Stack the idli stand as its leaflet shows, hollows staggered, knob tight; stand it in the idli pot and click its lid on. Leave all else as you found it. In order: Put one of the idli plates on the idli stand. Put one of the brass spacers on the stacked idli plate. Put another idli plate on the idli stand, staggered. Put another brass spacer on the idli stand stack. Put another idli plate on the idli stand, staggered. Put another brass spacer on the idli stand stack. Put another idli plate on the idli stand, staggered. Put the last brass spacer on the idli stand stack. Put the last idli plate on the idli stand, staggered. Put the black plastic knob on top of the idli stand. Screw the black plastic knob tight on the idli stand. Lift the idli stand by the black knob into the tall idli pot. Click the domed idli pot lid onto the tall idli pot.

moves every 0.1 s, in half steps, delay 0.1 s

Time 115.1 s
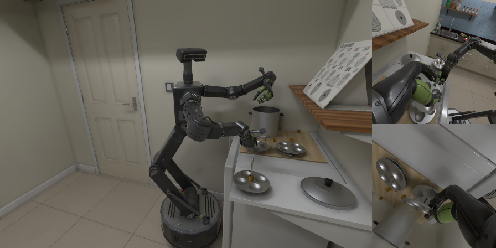C519 R598615509554508584512598483000t514540624i524551624m507552624r489543556l478542551e507566433 L611564541428567480477503597039t515480624i523427625m506427625r490460566l479461559e589568616

R451478417501526487500t500526488
R466484438501520491500
R481490462502512494500e484452511
R488492478502508497500e512448510
R490492479499506497500e517448511
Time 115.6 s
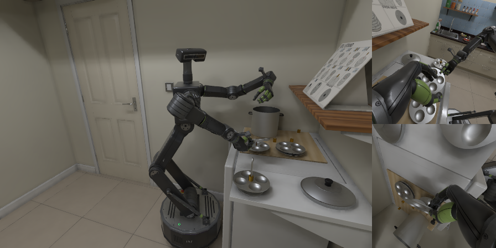C519 R588611490571501571519596480000t514540624i523551624m507552624r489543556l478542551e492543435 L611564541428567480477503597039t515480624i523427625m506427625r490460566l479461559e589567616

R486490484502506497500e510460511
R483490475502508497500
R473484450502514494500
R461476423503522492500
R454470412504526493500
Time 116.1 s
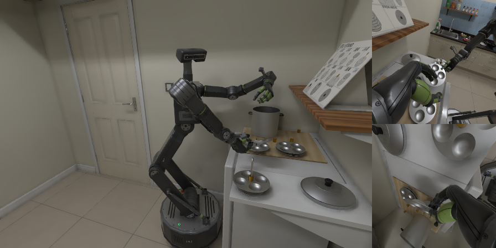C519 R584609480576498564520596480000t514540624i523551624m507552624r489543556l478542551e494529440 L611564541428567481477503597039t515480624i523427625m506427625r490460566l479461559e589568616

R453468411506526494500
R453466411508526495500
R450464411507528497500t502525488i498492497m498490495
R445462418507532500500
R441460425509536501500
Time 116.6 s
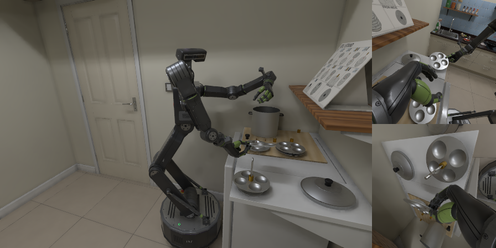C519 R571600454590492543518596481000t514540624i523551624m507552624r489543556l478542551e491512449 L611564541428567480476503597039t515480624i523427625m506427625r490460566l479461559e589568616

R441460444508538503500
R443462464508538505500
R455472485506532506500
R469482497503522507500
R485490502502512504500
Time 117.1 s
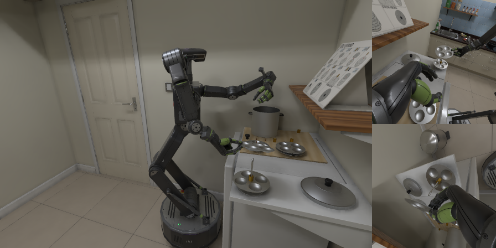C519 R557592439599495511507598484000t514540624i523552625m506552624r489543556l478542551e487500462 L611564541428567481477503597039t515480624i523427625m506427625r490460566l479461559e589568616

hold
hold
hold
R496504495508498495500
R495514490514500492500
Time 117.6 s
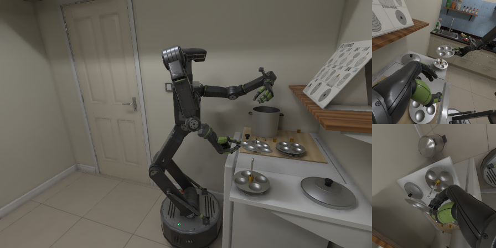C519 R555591439600497506504599485000t514540624i523552625m506552624r489543556l478542551e486498464 L611564540428567481477503597039t515480624i523427625m506427625r490460566l479461559e589567616

R495522482520502491500 L498498503
R496524481521502492500
R496522488516500494500
R496520495509500496500
R498518499504500498500
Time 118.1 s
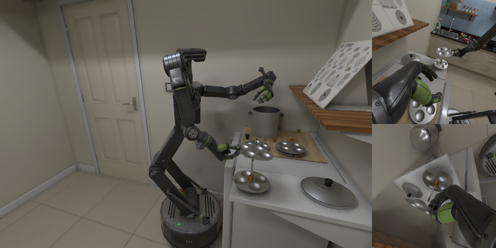C519 R554597434599490505510599501000t514540624i523552625m506552624r489543556l478542551e488506456 L611564540428567481477503597039t515480624i523427625m506427625r490460566l479461559e589567616

R498520503
R498520503
R497520501
R499516502
R499510502
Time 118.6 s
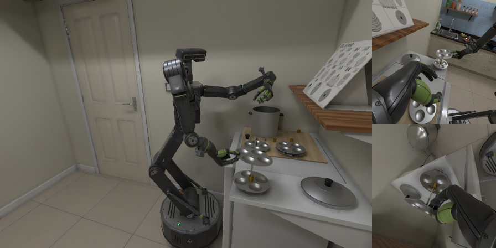C519 R554603434599489505511599503000t514540624i523552625m506552624r489543556l478542551e488511451 L611564541428567480476503597039t515480624i523427625m506427625r490460566l479461559e589568616

R498506503
R496504502
R494504501
hold
R497502501
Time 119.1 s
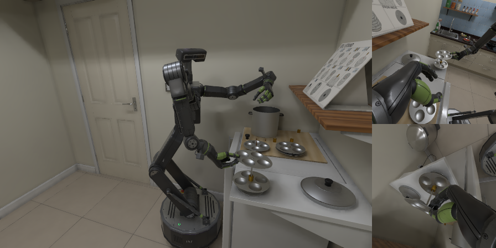C519 R554606434599489505511599503000t514540624i523552625m506552624r489543556l478542551e488514449 L611564541428567480477503597039t515480624i523427625m506427625r490460566l479461559e589567616

R499504502
hold
hold
Rt503525488
hold
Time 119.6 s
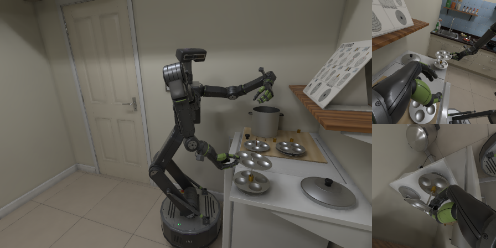C519 R554607434599489505511599503000t514540624i523552625m506552624r489543556l478542551e488515448 L611564541428567481477503597039t515480624i523427625m506427625r490460566l479461559e589567616

hold
R501500503499502502500
R502502504498502503500
R501504503500502504500
R499506502500500504500
R499510502500500504500
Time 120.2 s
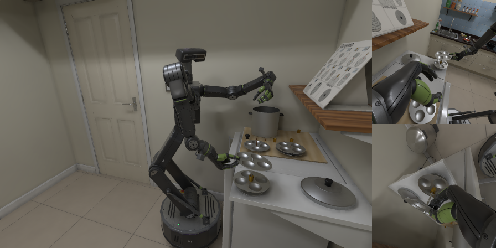C519 R554608434600492503508600502000t514540624i523552625m506552624r489543556l478542551e488514449 L611564541428567480477503597039t515480624i523427625m506427625r490460566l479461559e589567616

R501508503
R499504502499500502500
hold
hold
hold
